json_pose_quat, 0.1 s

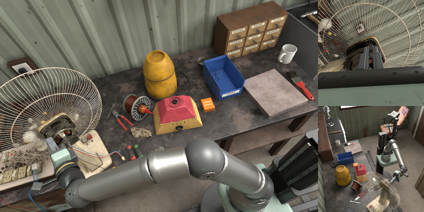R 690 -290 406, 44 -90 -1, -32 -16 93, 7. Camera 332 111 975, -5 -59 -81, -96 26 -13
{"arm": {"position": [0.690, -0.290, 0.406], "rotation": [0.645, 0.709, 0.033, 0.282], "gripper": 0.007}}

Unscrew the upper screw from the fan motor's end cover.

{"arm": {"position": [0.692, -0.290, 0.406], "rotation": [0.655, 0.708, 0.059, 0.258], "gripper": 0.022}}
